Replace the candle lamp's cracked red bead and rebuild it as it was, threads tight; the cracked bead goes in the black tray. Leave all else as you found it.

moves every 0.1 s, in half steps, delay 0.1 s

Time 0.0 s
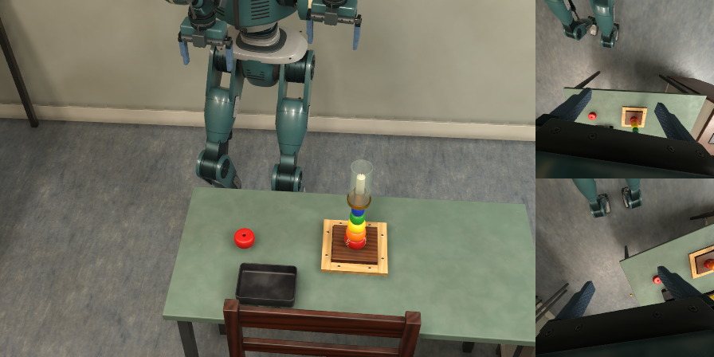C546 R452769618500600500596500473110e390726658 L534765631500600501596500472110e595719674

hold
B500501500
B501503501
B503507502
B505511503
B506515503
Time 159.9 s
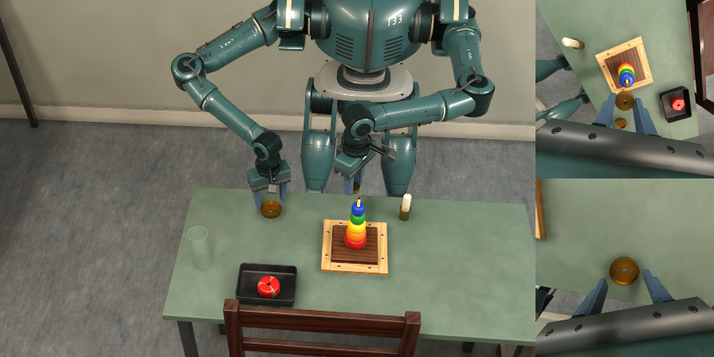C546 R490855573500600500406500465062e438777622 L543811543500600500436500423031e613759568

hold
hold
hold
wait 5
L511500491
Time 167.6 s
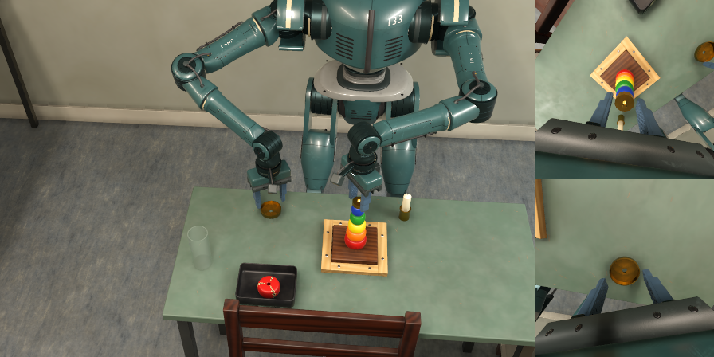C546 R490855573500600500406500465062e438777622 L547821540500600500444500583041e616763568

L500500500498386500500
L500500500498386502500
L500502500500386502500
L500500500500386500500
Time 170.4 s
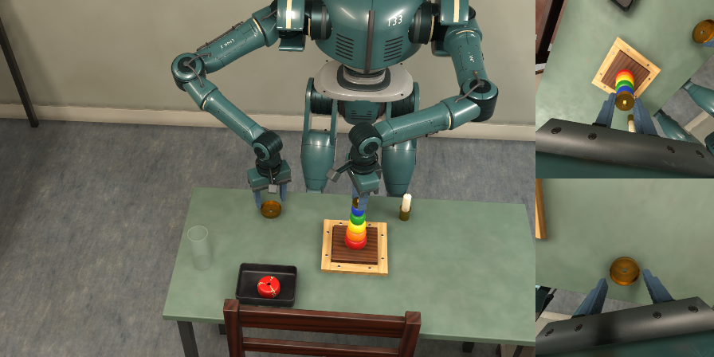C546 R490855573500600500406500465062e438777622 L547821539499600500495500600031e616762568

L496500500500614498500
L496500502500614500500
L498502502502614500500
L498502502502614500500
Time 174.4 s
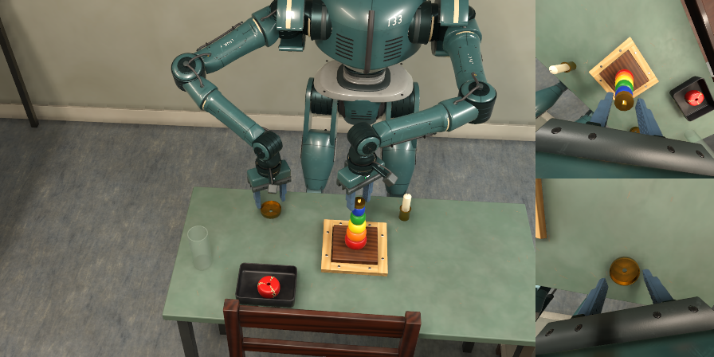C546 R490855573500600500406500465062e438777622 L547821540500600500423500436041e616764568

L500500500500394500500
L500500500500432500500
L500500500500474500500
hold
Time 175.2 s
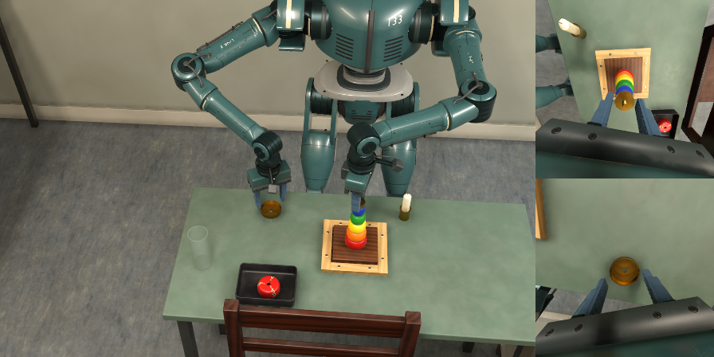C546 R490855573500600500406500465062e438777622 L546821540500600500444500417032e616763568

L500500498500614498500
L500500498500614498500
L500500498500614500500
L498500498502614500490
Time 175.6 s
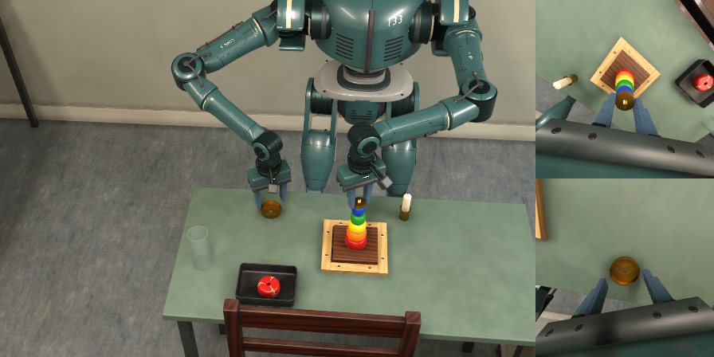C546 R490855573500600500406500465062e438777622 L547821540500600500401500485031e616763568

L498500498500614498500
L498500498500614500500
L498500498500614500500
L498500498500616500500
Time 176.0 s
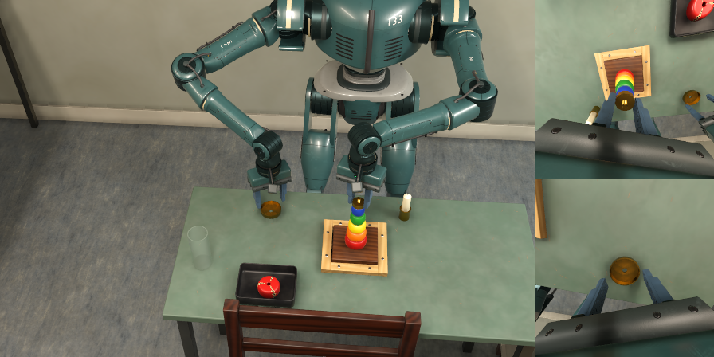C546 R490855573500600500406500465062e438777622 L547821540500600500416500555031e616762568

L496500498500616500500
L496500498500614500500
L496500500500614500500
L498502500500614500500
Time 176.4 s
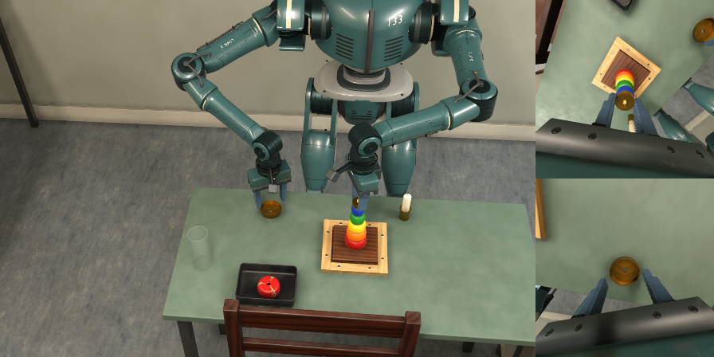C546 R490855573500600500406500465062e438777622 L547821540500600500495500600031e616762568

L498502500500614500500
L496502502500614500500
L496500502502614500500
L496500502502616500500
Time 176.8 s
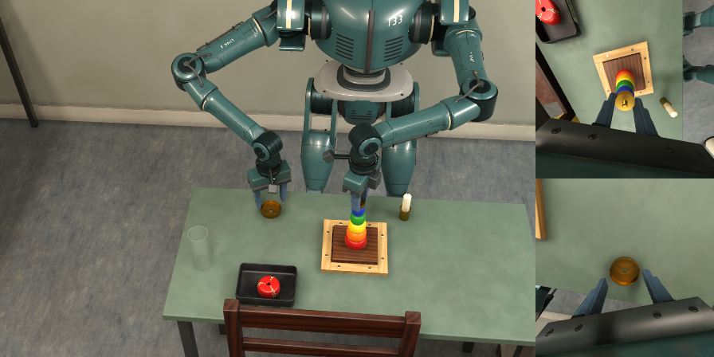C546 R490855573500600500406500465062e438777622 L547821539500600500570500571031e616762568

L496500504502616500500
L496500504502614498500
L498500504502614498500
L498500504502614498500
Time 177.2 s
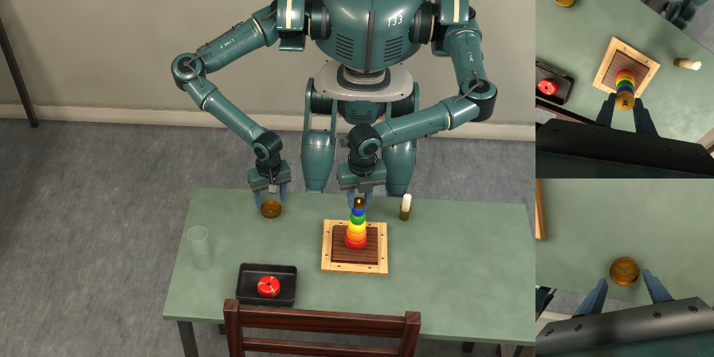C546 R490855573500600500406500465062e438777622 L547821539500600500600500495031e616762568

L498500504502616498500
L498500504500614498500
L498500504500606498500
L500500502500568498500
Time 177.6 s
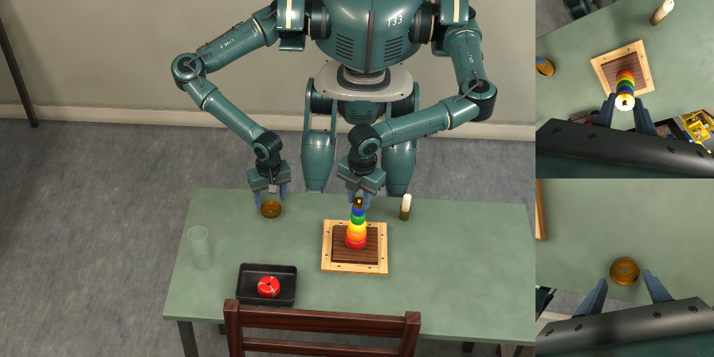C546 R490855573500600500406500465062e438777622 L547821539500600500565500424031e616762568

L498500502500526498500
hold
hold
L500500502500454500510
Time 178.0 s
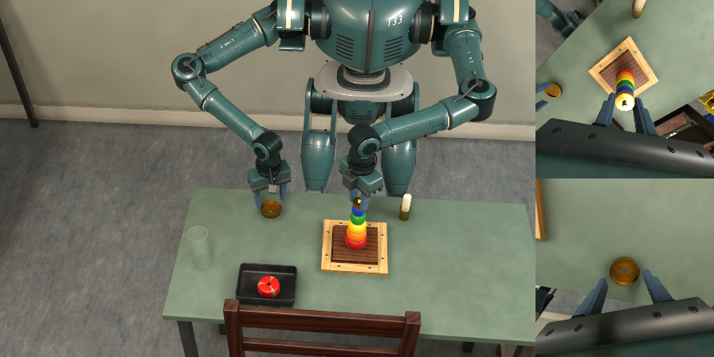C546 R490855573500600500406500465062e438777622 L547821539500600500555500417031e616762568

L500500502500408500500
L500500500498386500500
L500500500498386500500
L500500500500386500500
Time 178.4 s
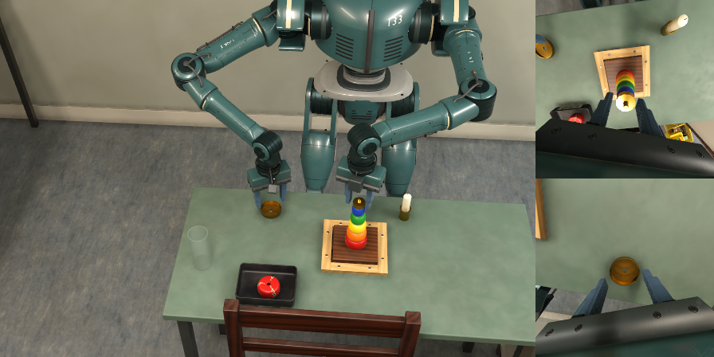C546 R490855573500600500406500465062e438777622 L546821540500600500597500476041e616762568

L500500500500386500500
L500500500500386500500
L500500500498386500500
L500500500498386502500
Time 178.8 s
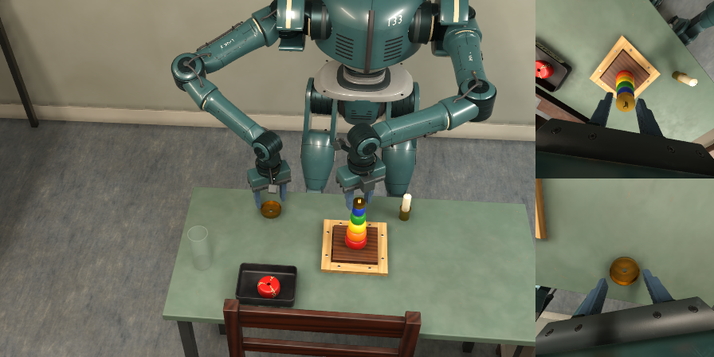C546 R490855573500600500406500465062e438777622 L547821540500600501588500547041e616762568

L500500500498386502500
L500500500500386502500
L500500500500386500500
L500500500500386500500
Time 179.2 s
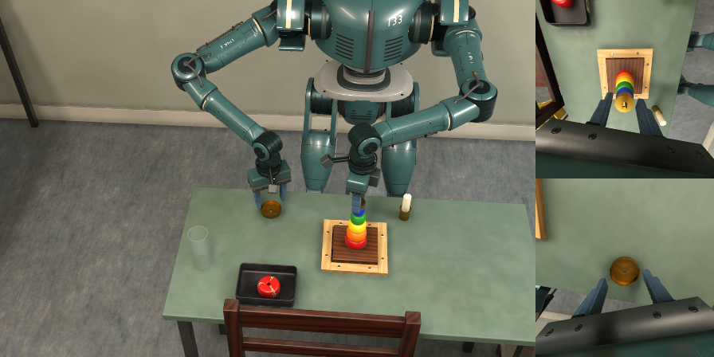C546 R490855573500600500406500465062e438777622 L547821540500600500514500599041e616763568

L500500500500386500500
L500500500498386500500
L500500500498386500500
L500500500498388502500
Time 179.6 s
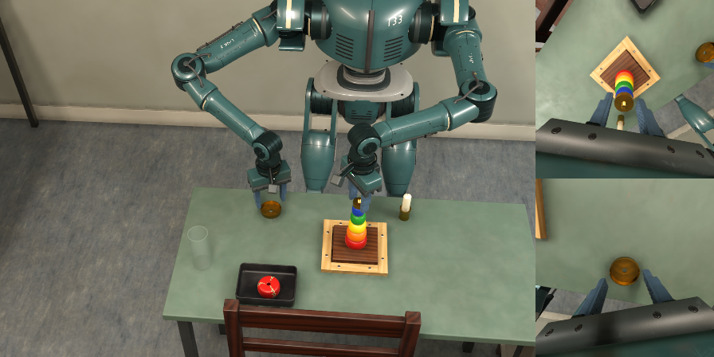C546 R490855573500600500406500465062e438777622 L547821540500600500444500583041e616763568

L500500500500386502500
L500500500500384500500
L500500500500386500500
L500500500498388500500
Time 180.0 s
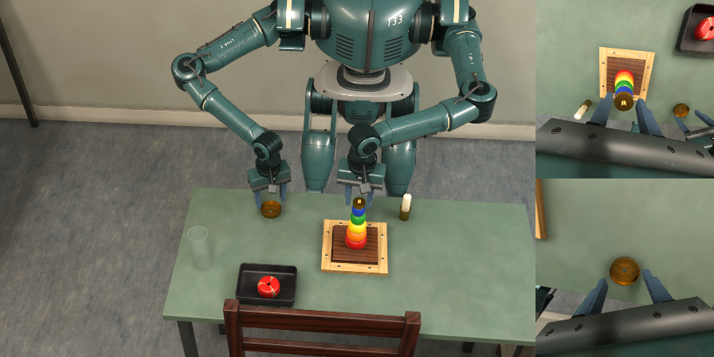C546 R490855573500600500406500465062e438777622 L547821540500600500401500514041e616763568

L500502500500386500500
L500500500500384502500
L500500500500386500500e498496500
L500500500498386500500
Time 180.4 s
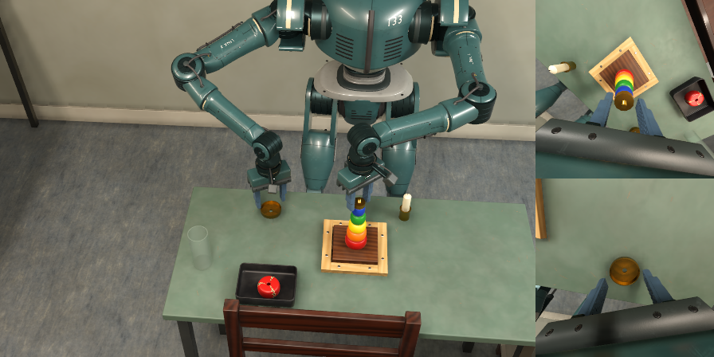C546 R490855573500600500406500465062e438777622 L547821540500600500431500428041e616764568

L498500500498396500500
L500502500500434500500
L500500500500474500500
hold
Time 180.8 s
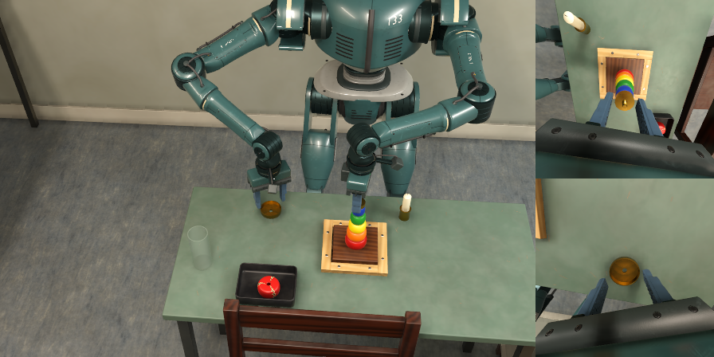C546 R490855573500600500406500465062e438777622 L546822540501600500474500403041e615764568

hold
L502500500500548500483
L502500500502594500500
L500500500502612500500
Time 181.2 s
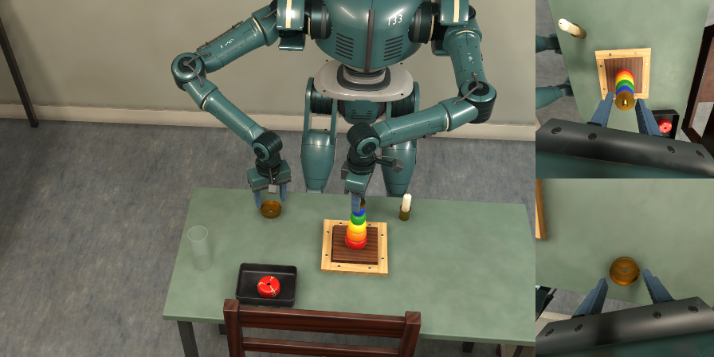C546 R490855573500600500406500465062e438777622 L547821540500600500445500417032e616764568

L498500498500614500500
L498500498500614500500
L498500498500614500500
L498500500500614500490
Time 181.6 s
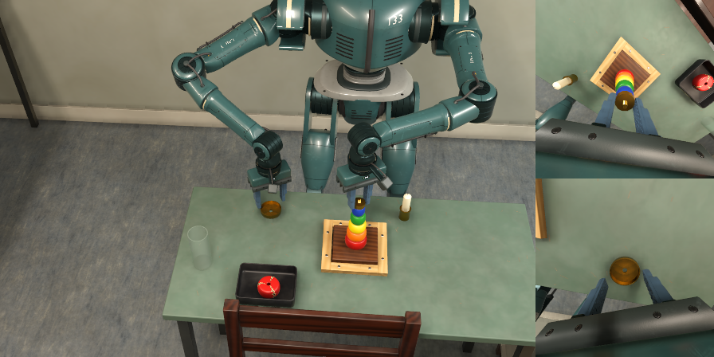C546 R490855573500600500406500465062e438777622 L547822540500600500403500475031e616763568

L498500498500614498500
L498500498500614498500
L498500498500614498500
L498500498500614500500
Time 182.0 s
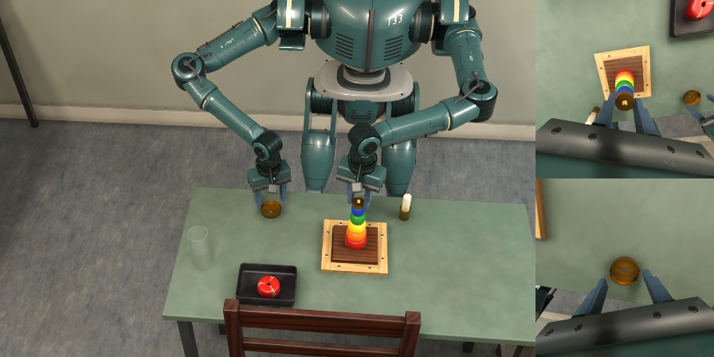C546 R490855573500600500406500465062e438777622 L547821540500600500416500555031e616763568

L498500498500614500500
L498500500500616498500
L496500500500614498500
L496500500500614500500
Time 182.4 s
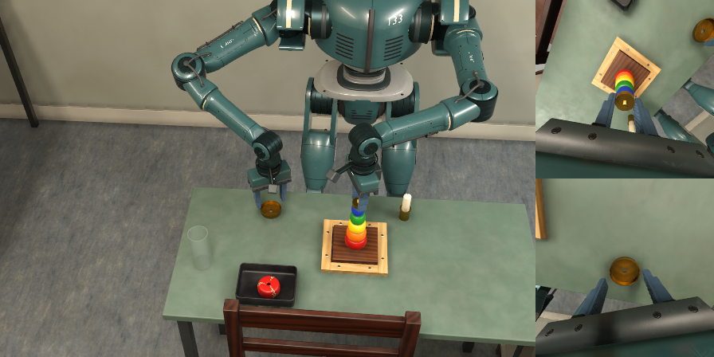C546 R490855573500600500406500465062e438777622 L547822539500600500495500600031e616762568

L498500500500614500500
L498500502500616500500
L496500502500616500500
L496500502500614500500
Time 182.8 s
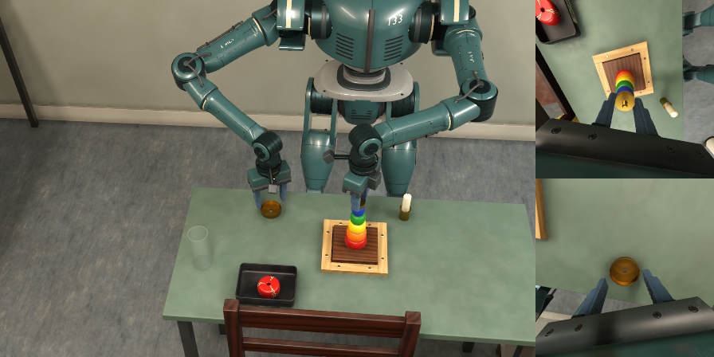C546 R490855573500600500406500465062e438777622 L547822539500600500571500570031e616762568

L496500502500614498500
L496500504502614498500
L496500504502614498500
L498500504502614498500
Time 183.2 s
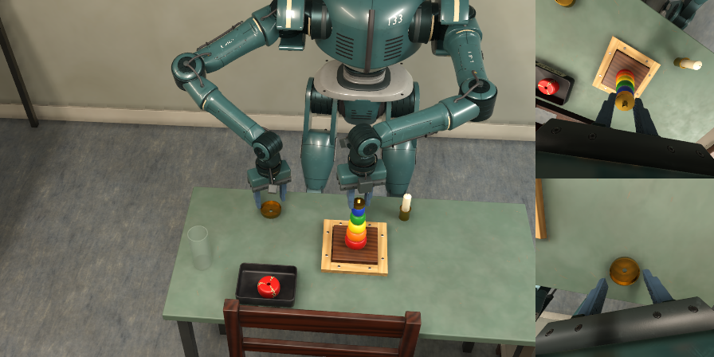C546 R490855573500600500406500465062e438777622 L547822539500600500600500505031e616762568

L498500504502614498500
L498500502502614498500
L498500502502608498500
L498500502500568498500
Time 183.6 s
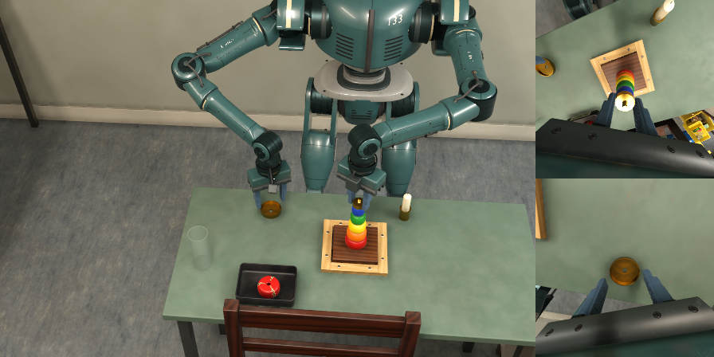C546 R490855573500600500406500465062e438777622 L547822539500600501571501430031e616762568

L498500502500526498500
hold
hold
L498500502498454500510
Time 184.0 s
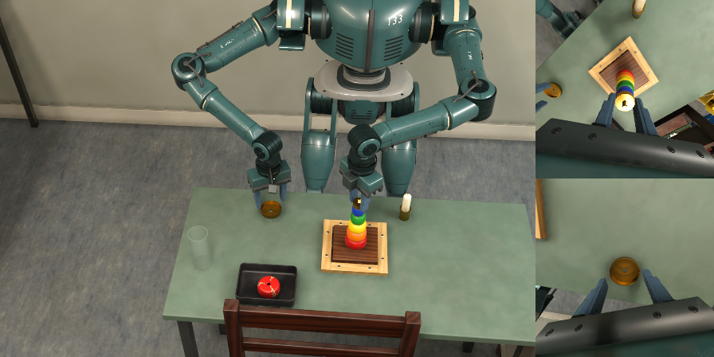C546 R490855573500600500406500465062e438777622 L547822539500600501555501417031e615762568

L498500502498408500509
L500500502498386500500
L500500500500386500500
L500500500500386500500
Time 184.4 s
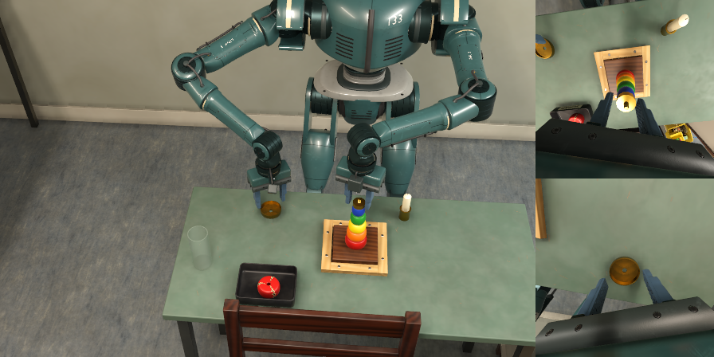C546 R490855573500600500406500465062e438777622 L546822540500600500597500476040e616762568

L500500500500386500500
L500500500498386500500
L500500500498386500500
L500500500500386502500
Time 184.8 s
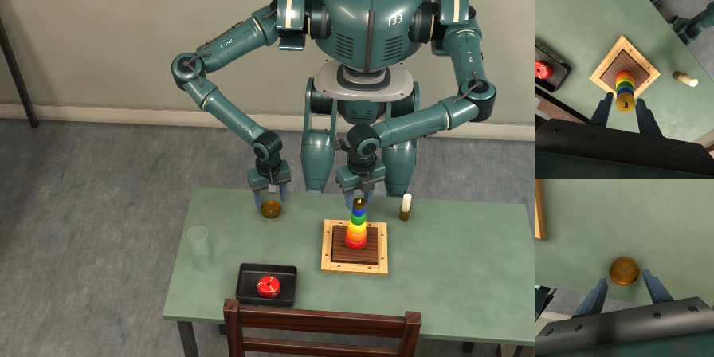C546 R490855573500600500406500465062e438777622 L546822540500600500588500547040e615762568

L500500500500386502500
L500500498500386500500
L500500500498386500500
L500500500498386500500
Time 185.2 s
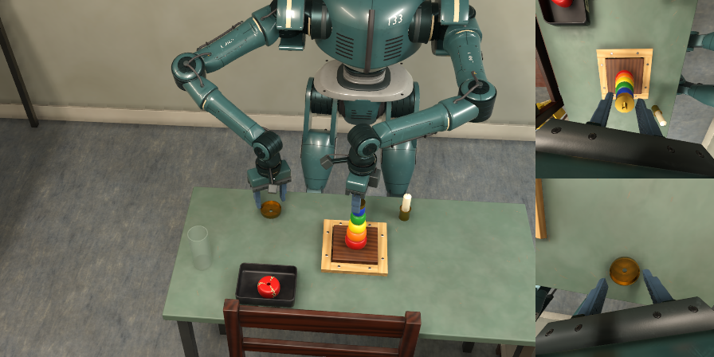C546 R490855573500600500406500465062e438777622 L546822540500600500514500599040e616763568

L502500500498386502500
L500500500500386502500
L500500500500386500500
L500500500500386500500
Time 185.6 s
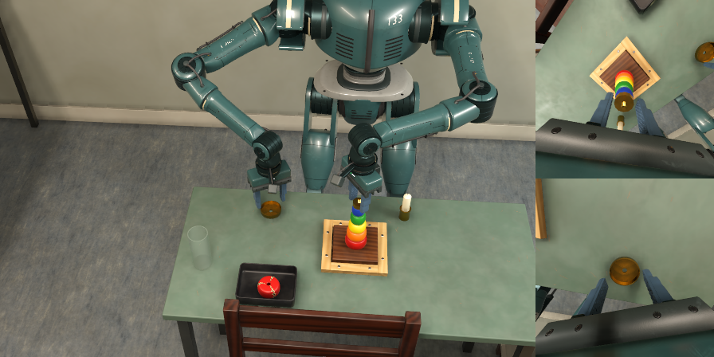C546 R490855573500600500406500465062e438777622 L546822540500600500436500577040e616763568

L500500500500386500500
L500500500500386500500
L500500500498386500500
L500500500498386500500
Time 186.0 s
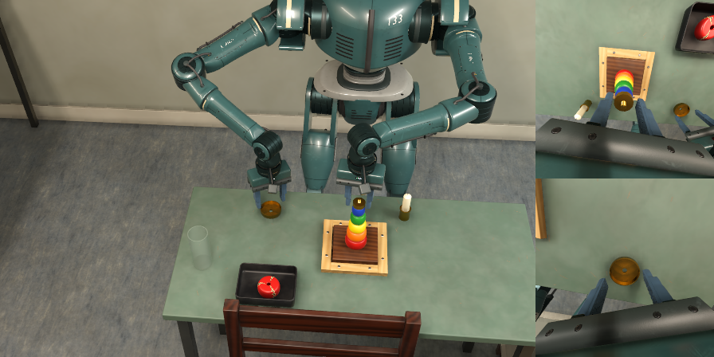C546 R490855573500600500406500465062e438777622 L546822540500600500400500504040e616764568

L500500500500386500500e498498500
L500500500500386502500
L500500500498386500500
L500500500498386500500
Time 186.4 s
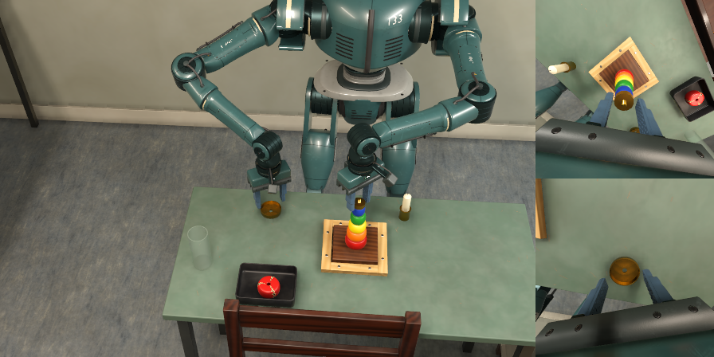C546 R490855573500600500406500465062e438777622 L546822540500600500423500436040e616764568

L500500500500394500500
L500500500500432500500
L500500500500474500500
hold
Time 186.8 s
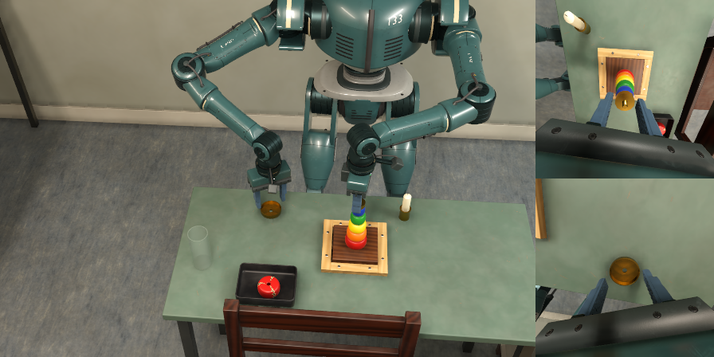C546 R490855573500600500406500465062e438777622 L546822540501600500474500403040e615764568

hold
R500500500500500500516 L500500500500502500482
hold
hold
hold
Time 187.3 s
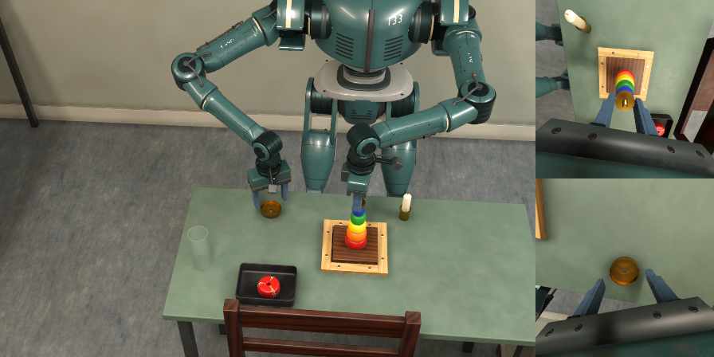C546 R490855573500600500406500465075e438777622 L546822540501600500474500403032e615764568

L500500500500506500500
L500500500500544500500
L500500500500586500500
L500500500500606500500
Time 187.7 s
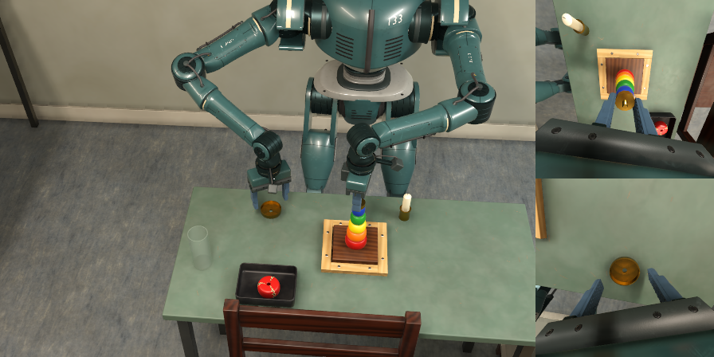C546 R490855573500600500406500465078e438777622 L546822540501600500462500407031e615764568

L500500498502608500500
L500500498502608500500
L500500498500608498500
L498500500500610498500
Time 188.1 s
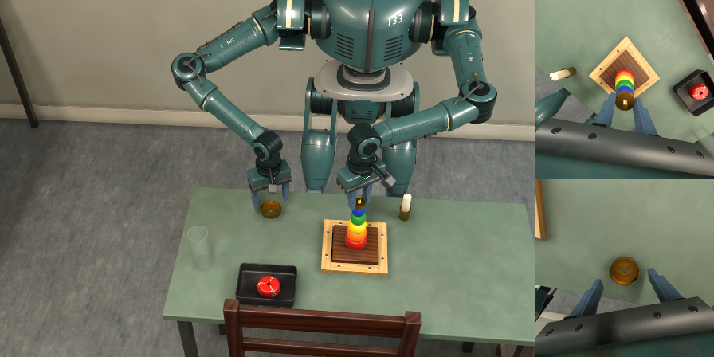C546 R490855573500600500406500465078e438777622 L547822540500600500404500471031e616764568

L498500498500610498500
L498500498500610500500
L498500498500610500500
L498500498500610500500
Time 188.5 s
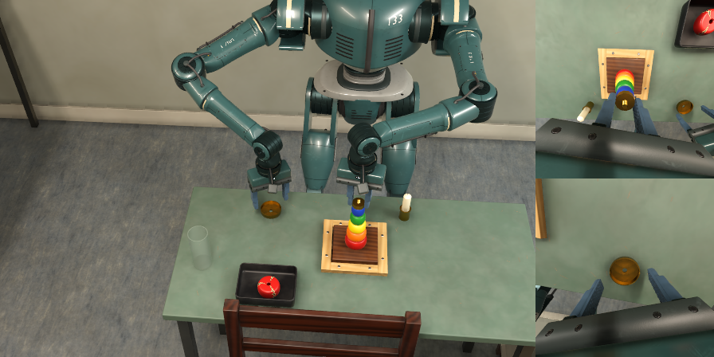C546 R490855573500600500406500465078e438777622 L547822540500600500408500540031e616763568

L496500498500610500500
L496500498500610500500
L496500498500610500500
L496502500500610500500
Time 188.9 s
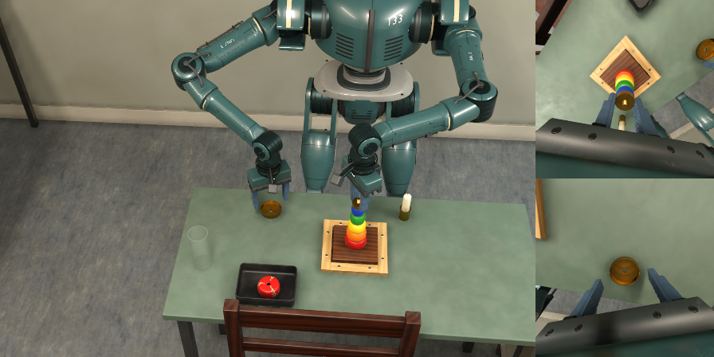C546 R490855573500600500406500465078e438777622 L547822540500600500474500597031e616763568

L496502500500610500500
L496502500500608500500
L496500502500610500500
L496500502500610500500
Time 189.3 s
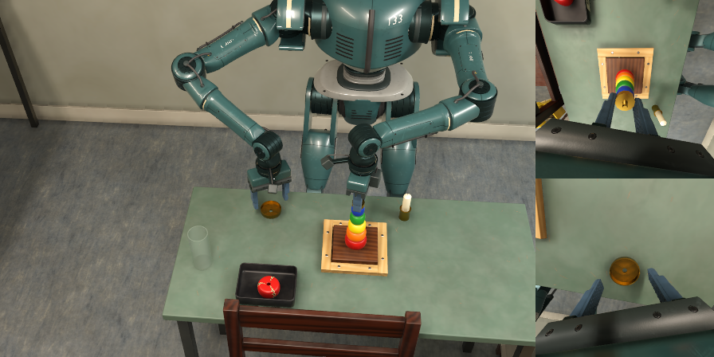C546 R490855573500600500406500465078e438777622 L547822539500600500543500590031e616762568

L496500502502610500500
L498500504502610500500
L498500504502610498500
L498500504502604498500
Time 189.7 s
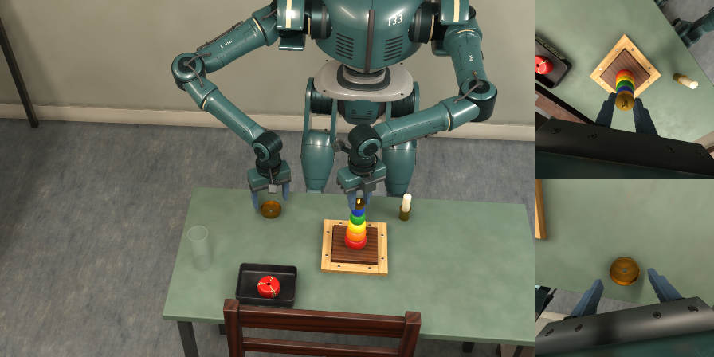C546 R490855573500600500406500465078e438777622 L547822539499600500597501523031e616762568

L498500502502596498500
L498500502500584498500
R500504500 L500500500500572500500
R500518500 L500500500500560500500
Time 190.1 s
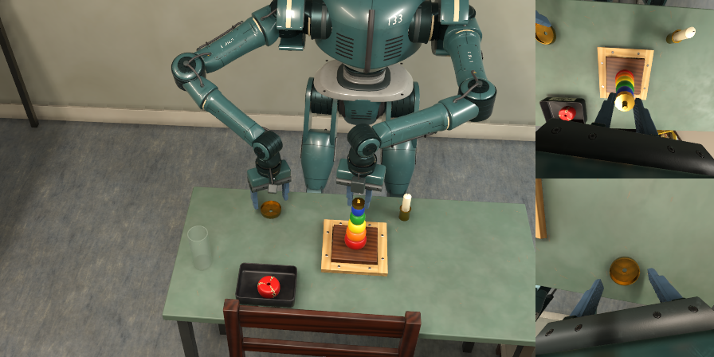C546 R490855573500600500406500465078e438777622 L547822540500600500594500465032e616762568

R500536500 L500500500500548500500
R500540500 L500500500500540498500
R500536500 L500500500500530500500
R500522500 L500500500500516500500
